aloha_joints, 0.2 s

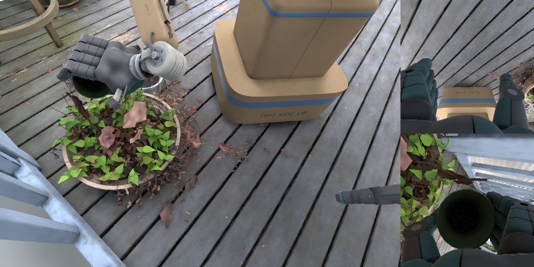R joints -6 50 109 -8 -110 114, 244 -689 310, -33 -84 -42, 2 -45 89, 93, tips 0 -64 180, 43 55 184, 14 55 184, -14 55 184, -43 55 184. L joints 73 -5 62 4 -116 115, 648 -2 321, -20 0 -98, 0 -100 0, 156, tips 0 97 180, 43 -93 183, 14 -93 183, -14 -93 183, -43 -93 183. Torso joints 24. Camera 708 -452 729, -51 11 -85, 12 99 6
[1.279, -0.091, 1.082, 0.077, -2.024, 2.014, 1.00, 0.000, 0.097, 0.180, 0.043, -0.093, 0.183, 0.014, -0.093, 0.183, -0.014, -0.093, 0.183, -0.043, -0.093, 0.183, -0.105, 0.874, 1.908, -0.148, -1.927, 1.993, 0.59, 0.000, -0.064, 0.180, 0.043, 0.055, 0.184, 0.014, 0.055, 0.184, -0.014, 0.055, 0.184, -0.043, 0.055, 0.184, 0.024]

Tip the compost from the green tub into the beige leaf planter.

[1.279, -0.091, 1.082, 0.077, -2.024, 2.014, 1.00, 0.000, 0.097, 0.180, 0.043, -0.093, 0.183, 0.014, -0.093, 0.183, -0.014, -0.093, 0.183, -0.043, -0.093, 0.183, -0.106, 0.873, 1.906, -0.161, -1.919, 1.994, 0.49, 0.000, -0.052, 0.180, 0.043, 0.049, 0.183, 0.014, 0.049, 0.183, -0.014, 0.049, 0.183, -0.043, 0.049, 0.183, 0.024]
